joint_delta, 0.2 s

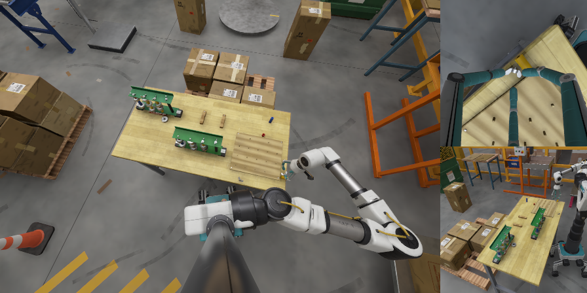R joints 83 119 -101 130 -99 74 104, 193 -457 49, 0 0 -100, 3 100 0, 36, tips 0 -24 200, 21 12 199, -21 12 199. Torso joints 401. Base. Camera 40 -19 1041, 36 -4 -93, -13 -99 -1

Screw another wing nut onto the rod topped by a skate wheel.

R497499501499501497467495t500504500i497499500m503498500 B500500500
